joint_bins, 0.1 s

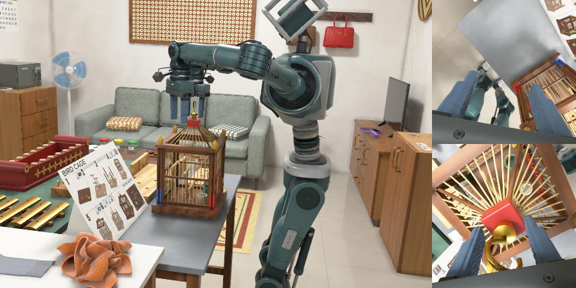R joints 96 15 -87 95 -85 94 10, 423 1 389, 1 -1 -100, -94 33 -1, 50. L joints 134 67 -124 112 -73 91 -100, 399 330 432, 0 0 -100, 64 -76 0, 64. Torso joints 490. Base. Camera 51 1658 689, 16 -96 -24, -98 -18 5

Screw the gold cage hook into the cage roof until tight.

127 128 129 129 127 129 88 115 128 128 128 128 128 128 128 148 128 128 128 128
